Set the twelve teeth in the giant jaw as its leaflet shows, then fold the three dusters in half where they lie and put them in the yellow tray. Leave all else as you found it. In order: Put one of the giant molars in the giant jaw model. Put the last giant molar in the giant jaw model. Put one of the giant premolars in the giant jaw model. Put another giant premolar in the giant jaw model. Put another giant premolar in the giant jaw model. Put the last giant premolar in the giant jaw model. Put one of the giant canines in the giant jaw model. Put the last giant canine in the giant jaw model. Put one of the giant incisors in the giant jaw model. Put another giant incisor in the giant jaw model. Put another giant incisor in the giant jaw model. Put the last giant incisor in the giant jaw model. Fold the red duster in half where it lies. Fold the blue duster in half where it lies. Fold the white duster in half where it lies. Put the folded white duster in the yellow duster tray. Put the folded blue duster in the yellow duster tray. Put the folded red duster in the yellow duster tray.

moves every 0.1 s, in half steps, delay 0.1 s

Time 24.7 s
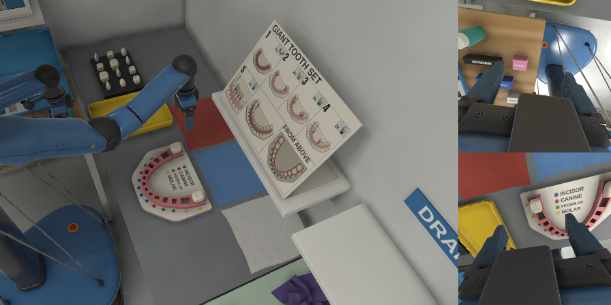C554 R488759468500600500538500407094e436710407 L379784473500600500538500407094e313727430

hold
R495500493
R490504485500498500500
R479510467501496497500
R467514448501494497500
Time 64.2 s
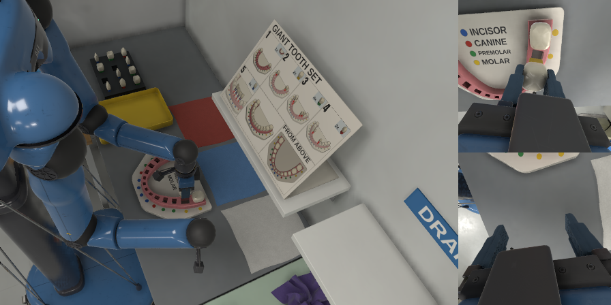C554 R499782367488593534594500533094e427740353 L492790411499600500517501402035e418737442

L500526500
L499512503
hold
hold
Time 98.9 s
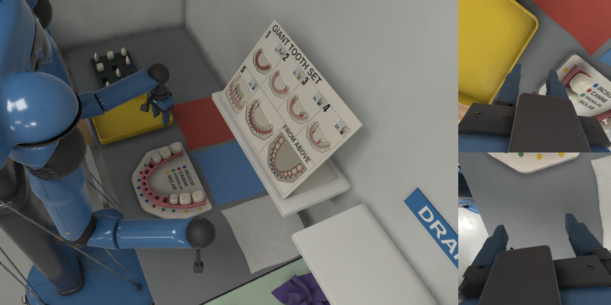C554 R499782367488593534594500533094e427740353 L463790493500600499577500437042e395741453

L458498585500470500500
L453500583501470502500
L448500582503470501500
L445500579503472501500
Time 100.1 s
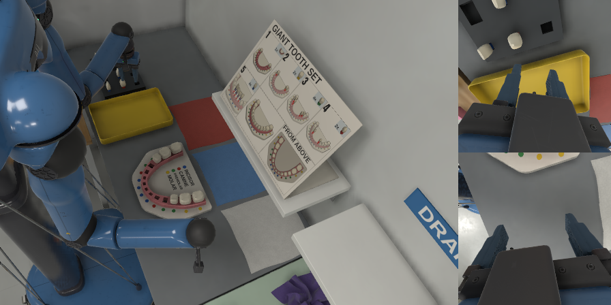C554 R499782367488593534594500533094e427740353 L425790543501600500600499499042e399739468

L425500561501472502500
L424500559502472499500
L426500559502472499500
L426498559501472502500
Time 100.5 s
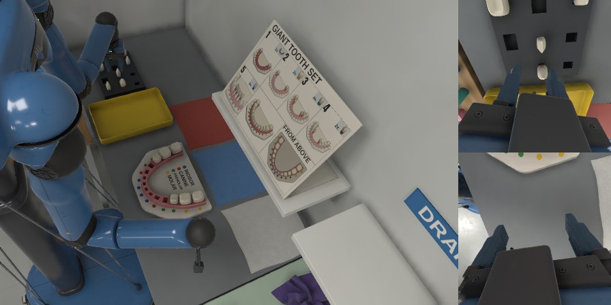C554 R499782367488593534594500533094e427740353 L408790556501600500598499521042e397737477

L429500555501474502500
L440504545501478502500
L455510534501484502500
L476520520500490500500
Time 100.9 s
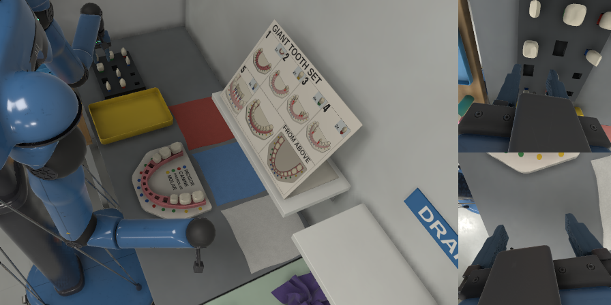C554 R499782367488593534594500533094e427740353 L392791568500600500592500540042e393733488

L491530505
L498534501
L500536500
L500536500
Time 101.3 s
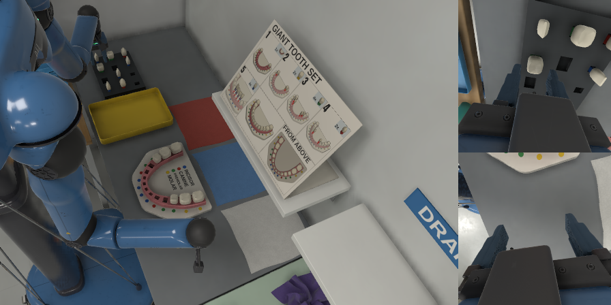C554 R499782367488593534594500533094e427740353 L389797570500600499590500544042e392732491

L500534500
L500524500
L500516500
hold
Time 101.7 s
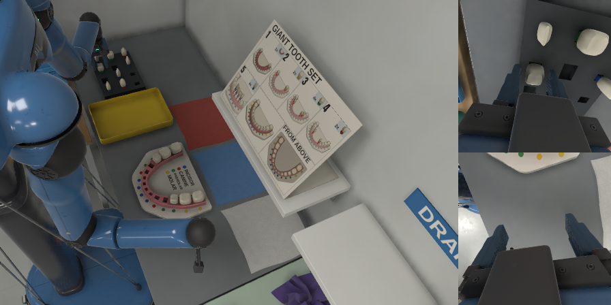C554 R499782367488593534594500533094e427740353 L389804570500600500590500544042e392731492

hold
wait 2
L500500500500500500460
L500500500500500500460
L500500500500500500460
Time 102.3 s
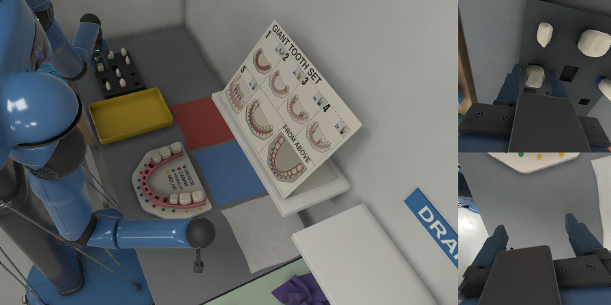C554 R499782367488593534594500533094e427740353 L389805570500600500590500543042e392731492

hold
L500498500500500500470
hold
hold
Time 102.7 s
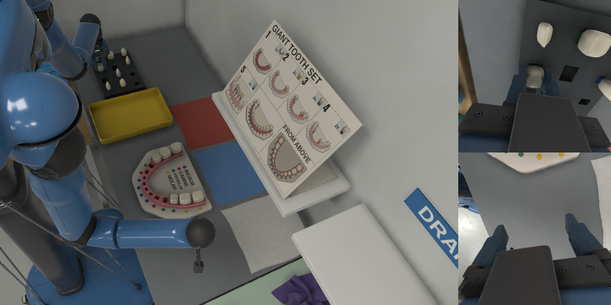C554 R499782367488593534594500533094e427740353 L389805570500600500590500543026e392731492

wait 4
L499490498
L499478498
L500460500
L502442499
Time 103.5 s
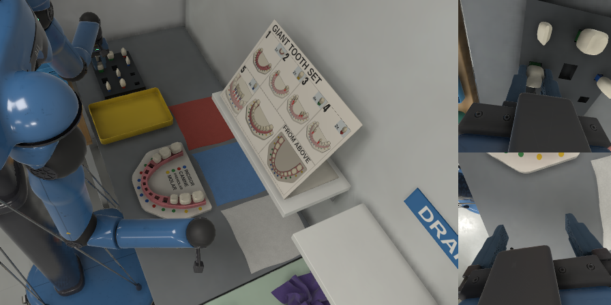C554 R499782367488593534594500533094e427740353 L389803570500600500590500543026e392732491

L507428495500502500500
L515424488500506500500
L538450470500516500500
L563482452498526501500
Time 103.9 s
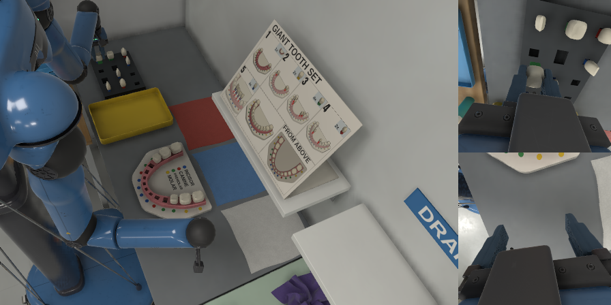C554 R499782367488593534594500533094e427740353 L391788569500600501591499542026e393733489

L574496443498530501500
L576498442500530500500
L574500443499530498500
L574502443499530498500
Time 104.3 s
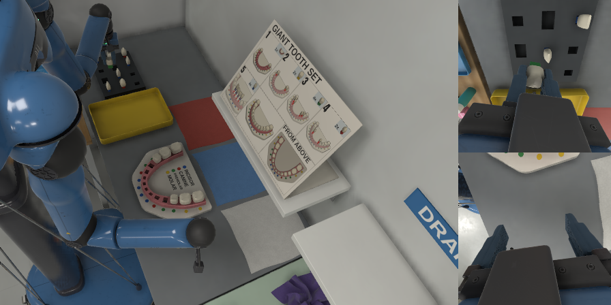C554 R499782367488593534594500533094e427740353 L406785558500600501598500521026e397737479

L574500443500530500500
L574500441500530500500
L574500441497530499500
L571500440497530499500
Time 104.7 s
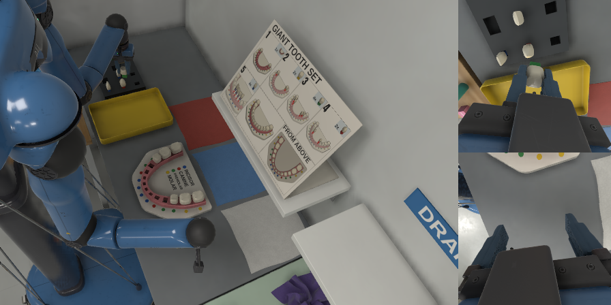C554 R499782367488593534594500533094e427740353 L423785545500600501600500498026e399739469

L568500437499530498500
L565500434499530498500
L563500430500532500500
L560500427500532500500
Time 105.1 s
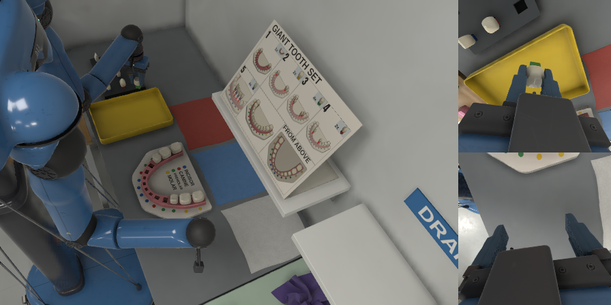C554 R499782367488593534594500533094e427740353 L438785531500600500597500475026e399740462

L555500425499530498500
L549500421499530498500
L546500420499532498500
L543500419497532499500
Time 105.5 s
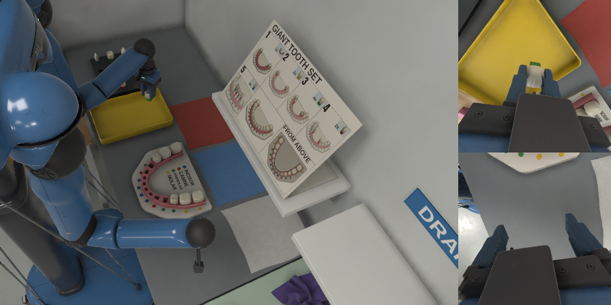C554 R499782367488593534594500533094e427740353 L451785514500600501588501452026e397740456

L538500416498532501500
L534502416500532500500
L531502413499532498500
L527500410497532499500
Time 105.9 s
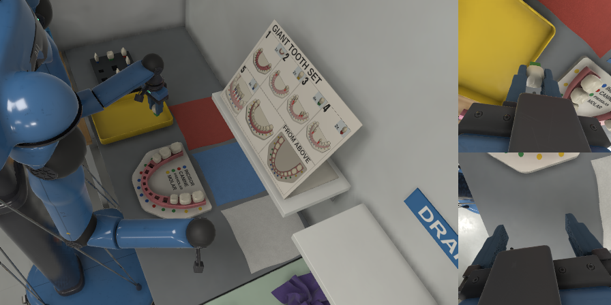C554 R499782367488593534594500533094e427740353 L460785495500600501573501431026e394741452

L525500409497532499500
L520500408498532501500
L518500409500532500500
L516502408499530498500
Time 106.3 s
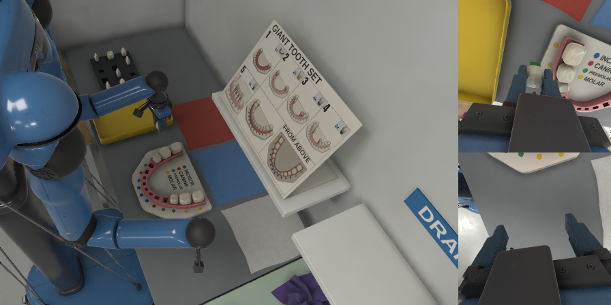C554 R499782367488593534594500533094e427740353 L465786475500600501553501415026e390740451

L515502406497530499500
L513500407498530501500
L513500407498530501500
L515502406497530499500
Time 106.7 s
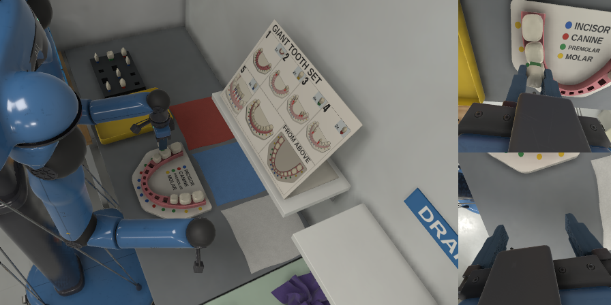C554 R499782367488593534594500533094e427740353 L468786454500600501532501405026e390740452

L516500408497528499500
L516500408498530501500
L515500406498530501500
L515500406498530501500
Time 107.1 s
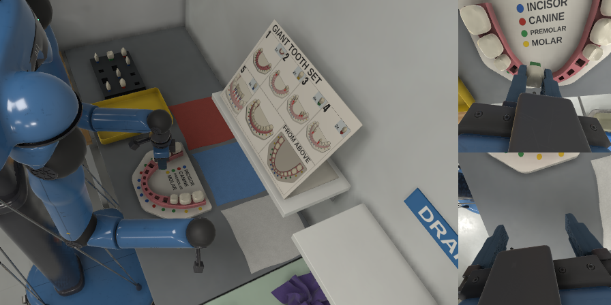C554 R499782367488593534594500533094e427740353 L471786434500600501509501400026e395741452

L516502408498530501500
L514508415499528498500
L509530445499518498500
L504548477
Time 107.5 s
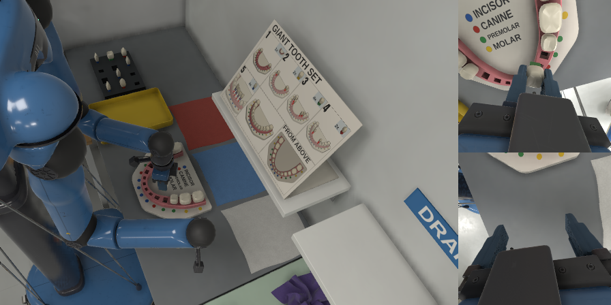C554 R499782367488593534594500533094e427740353 L474787414500600501486501401026e403740447

L502542495
L502526499
L500512500
hold
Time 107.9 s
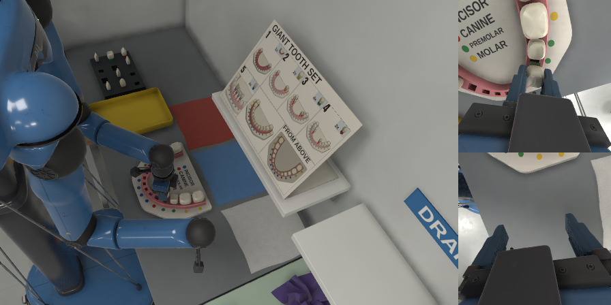C554 R499782367488593534594500533094e427740353 L475796410500600500484500401026e404740447

hold
hold
L500502500
L500504500
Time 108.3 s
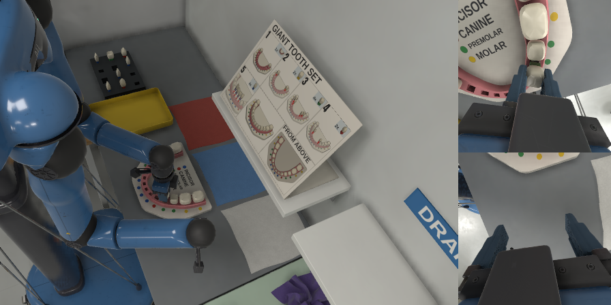C554 R499782367488593534594500533094e427740353 L475796410500600500484500401026e404740447

L500506500
L500506500
L500504500
L500504500
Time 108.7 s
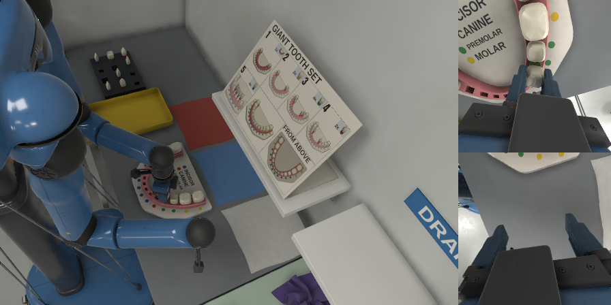C554 R499782367488593534594500533094e427740353 L475797410500600500484500401026e404740447

L500506500
hold
L500502500
hold
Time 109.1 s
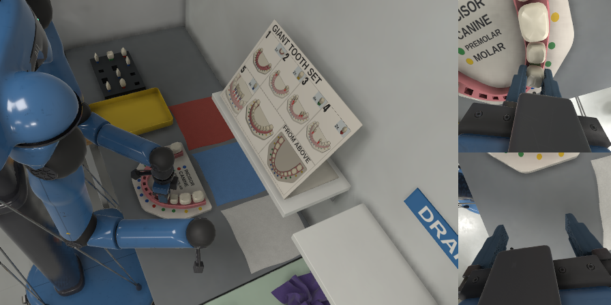C554 R499782367488593534594500533094e427740353 L475798410500600500484500401026e404740447

hold
hold
L500502500
L500506500
L500510500
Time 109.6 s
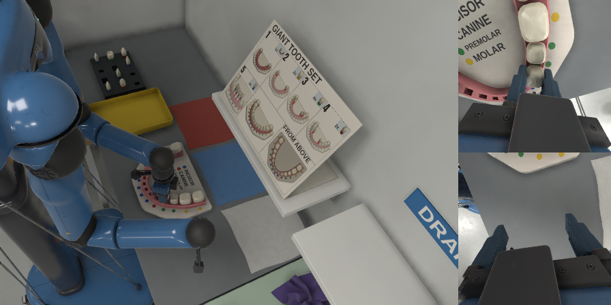C554 R499782367488593534594500533094e427740353 L475799410500600500484500401026e404740447

L500512500
L500514500
L500514500
L500510500
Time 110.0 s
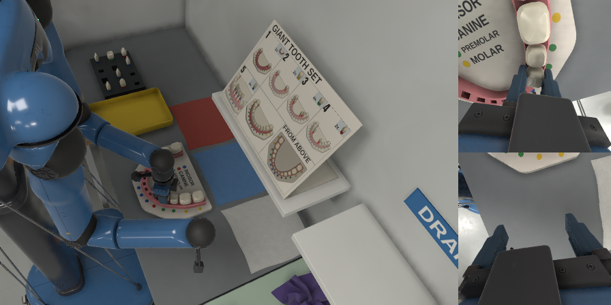C554 R499782367488593534594500533094e427740353 L475802410500600500484500401026e404740447

L500506500
L500504500
hold
hold
L500504500500502500516
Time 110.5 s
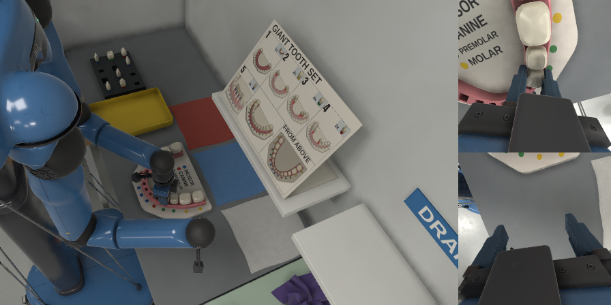C554 R499782367488593534594500533094e427740353 L475803410500600500484500401026e404740447

hold
hold
hold
hold
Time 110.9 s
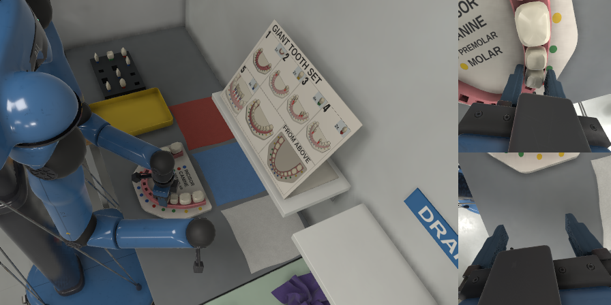C554 R499782367488593534594500533094e427740353 L475803410500600500483500401042e404740447

hold
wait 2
L500488500
L500476500
L500458500
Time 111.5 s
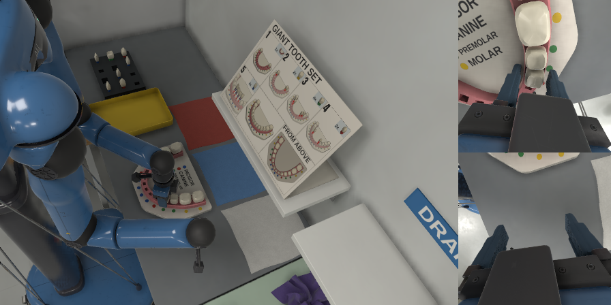C554 R499782367488593534594500533094e427740353 L475803410500600500483500401042e404740447

L498446505500498500500
L495452530500490500500
L490470557501482502500
L486486579501476502500
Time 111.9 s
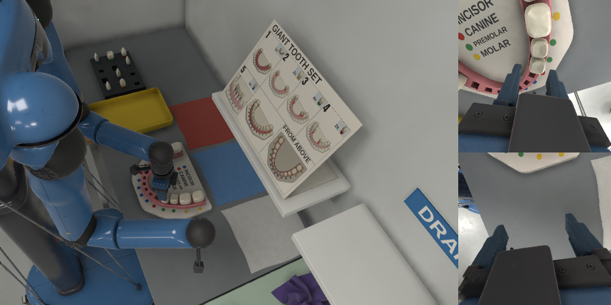C554 R499782367488593534594500533094e427740353 L474792413501600500486500401042e402740448

L482496593500472500500
L482500597500470500500
L482500597500470500500
L481498595502470499500
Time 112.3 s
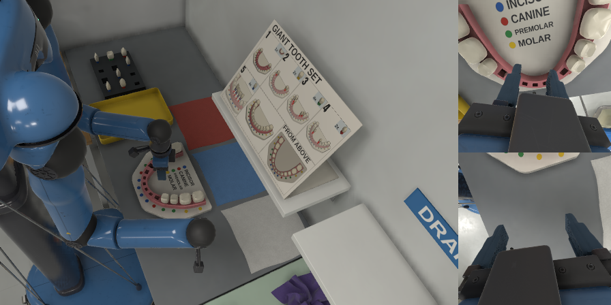C554 R499782367488593534594500533094e427740353 L471791433500600500507500400042e394741452

L483498595502468499500
L484500596502470499500
L482500597503470501500
L482500597501470502500
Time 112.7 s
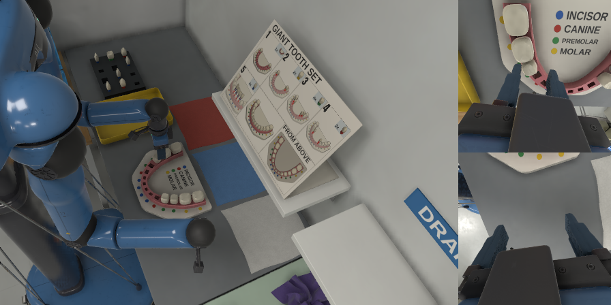C554 R499782367488593534594500533094e427740353 L467790454500600499530499405042e387740452

L484500596500470500500
L482500597502470499500
L482498597503470501500
L480498598503468501500
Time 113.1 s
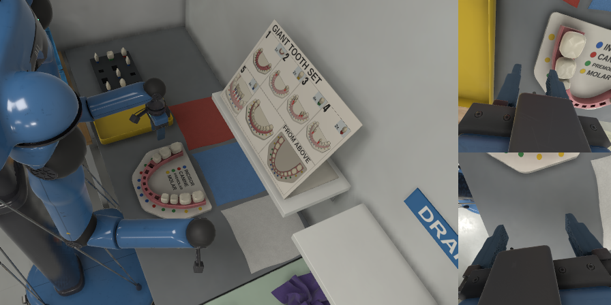C554 R499782367488593534594500533094e427740353 L462790475500600499551499414042e387740450

L478500597503468501500
L475500596502468499500
L472500594502468499500
L468500594503468501500
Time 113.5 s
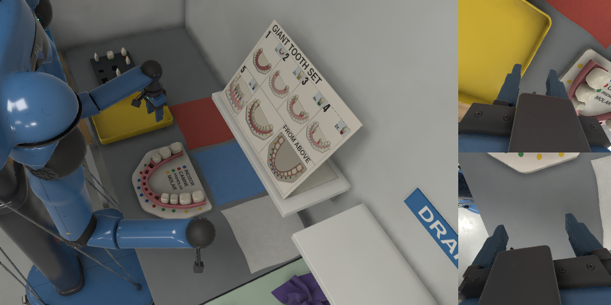C554 R499782367488593534594500533094e427740353 L457790497501600499571499429042e392741451

L466498595501468502500
L463498592501468502500
L462500590503470501500
L459500589502470499500
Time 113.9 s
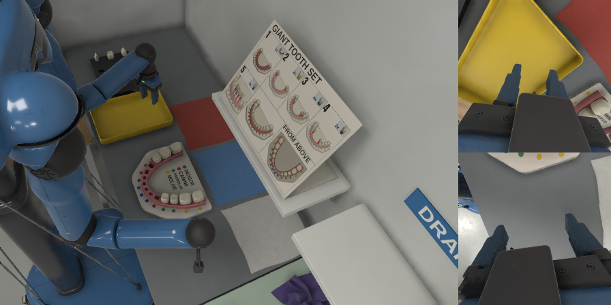C554 R499782367488593534594500533094e427740353 L449790517500600499586499449042e398740457

L455500588500470500500
L452500587501470502500
L450498586503470501500
L448498582503470501500
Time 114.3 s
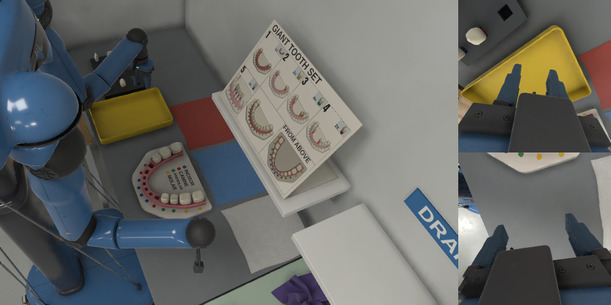C554 R499782367488593534594500533094e427740353 L439790536500600499595499470042e401739467

L446500581501470502500
L441500579500470500500
L440500577502470499500
L440498577503470501500
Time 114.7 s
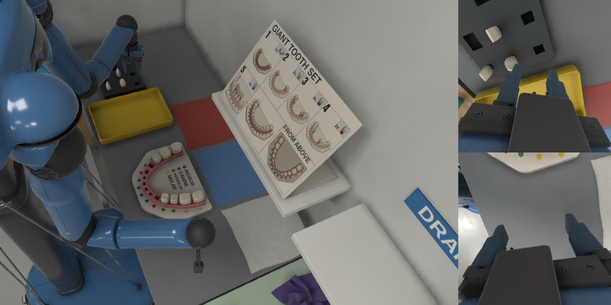C554 R499782367488593534594500533094e427740353 L427790554500600499600500493042e402736479

L437498576501470502500
L437500576500470500500
L439500575500470500500
L439498575501470502500
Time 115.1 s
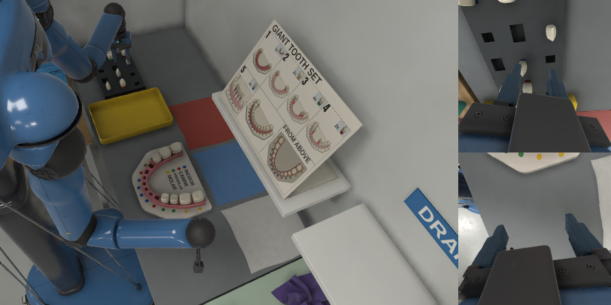C554 R499782367488593534594500533094e427740353 L413790572501600499599500517042e400731493

L440498573503470501500
L449502563502474499500
L459506550500480500500
L475518529501488502500
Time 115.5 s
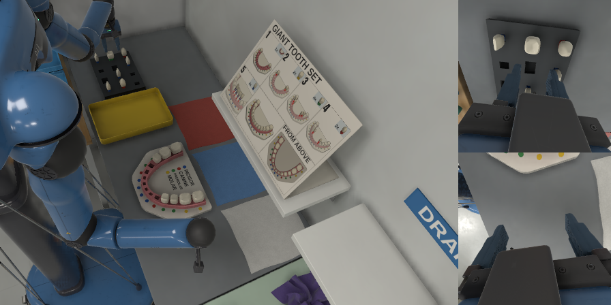C554 R499782367488593534594500533094e427740353 L400791587501600500592500538042e396721508

L490528513
L497534503
L500536500502500499500
L500536500
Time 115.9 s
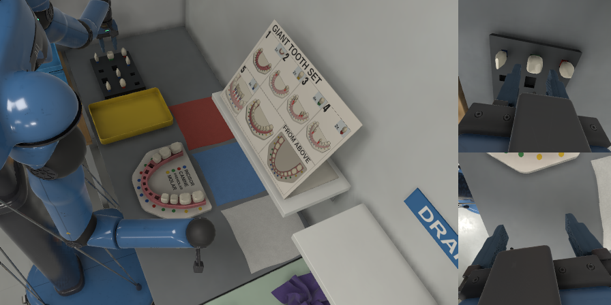C554 R499782367488593534594500533094e427740353 L396796591500600499590500543042e395715515

L500534500
L500524500
L500516500
L500506500
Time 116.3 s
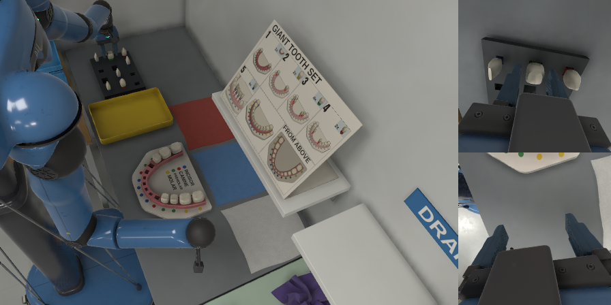C554 R499782367488593534594500533094e427740353 L396804591500600500590500543042e395712519

L501502497
hold
hold
L500500500500500500460
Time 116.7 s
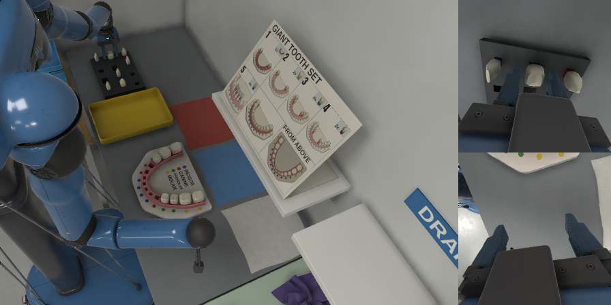C554 R499782367488593534594500533094e427740353 L396805591500600500590500543042e395711519

L500500500500500500460
L500498500500500500460
hold
L500500500500500500471
hold
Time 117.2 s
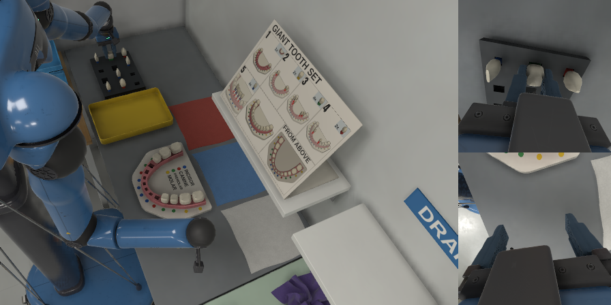C554 R499782367488593534594500533094e427740353 L396805591500600500590500543027e395711519

hold
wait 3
L498490501
L498478501
L500460500
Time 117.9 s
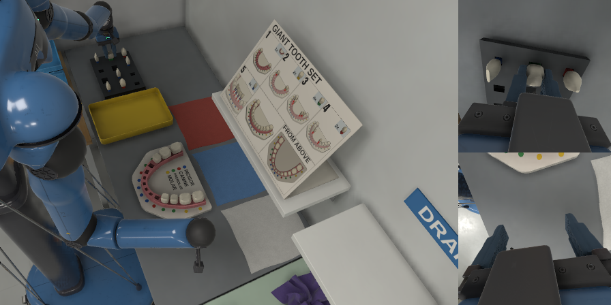C554 R499782367488593534594500533094e427740353 L396804591500600500590500543026e395711519

L502442499
L505426492
L512422480498502501500
L528450457498510501500
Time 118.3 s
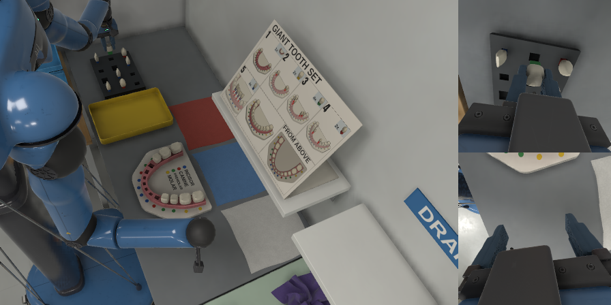C554 R499782367488593534594500533094e427740353 L397792591500600501590499543026e395718512

L545482433500516500500
L554496423500516500500
L553500421498516501500
L553502421498518501500
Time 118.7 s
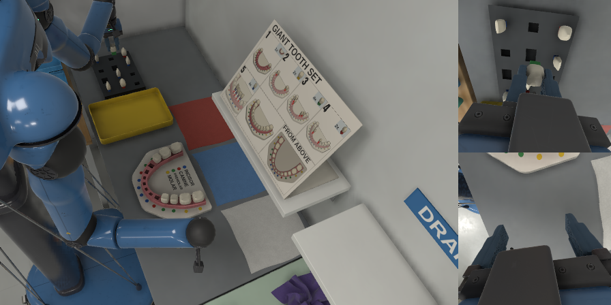C554 R499782367488593534594500533094e427740353 L405785578500600501594500535026e398728498

L553502421499518498500
L553500421499516498500
L551500420498516501500
L549500421498516501500
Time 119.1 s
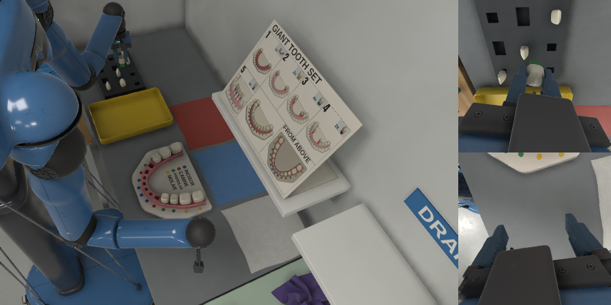C554 R499782367488593534594500533094e427740353 L417785561500600501598500522026e400735483

L548502419499516498500
L545502416499516498500
L540500416498514501500
L538500415498514501500
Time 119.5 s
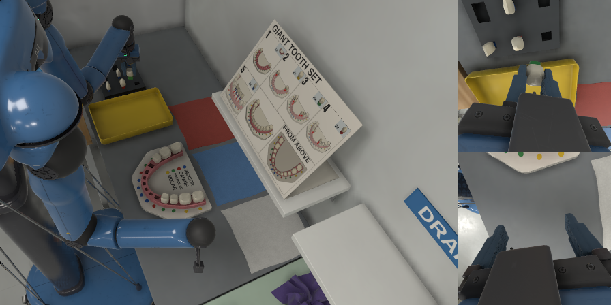C554 R499782367488593534594500533094e427740353 L428785543500600501600500510026e400739468

L538502415499516498500
L535502413499518498500
L532500412500518500500
L532500412498518501500
